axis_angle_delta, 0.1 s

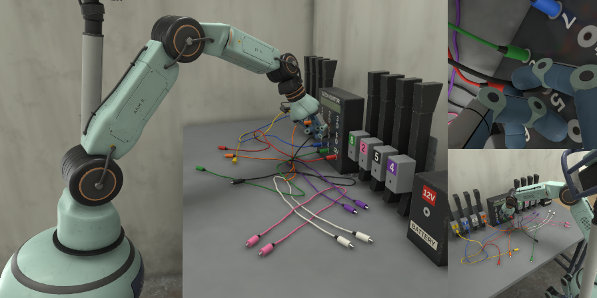R 603 233 93, 47 -2 -88, 88 -2 47, 15, tips 0 28 102, 7 -5 133, -8 -5 133. Base. Camera 199 -788 447, 9 94 -33, 99 -12 -6

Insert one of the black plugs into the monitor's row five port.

position: 1.0 0.1 0.2; rotation: -0.01 -1.00 0.03 7.5; gripper: 1.5; thumb: 0.0 0.0 0.0; index: -1.7 0.1 -1.0; middle: 1.7 0.2 -0.9
base: 0.0 0.0 0.0
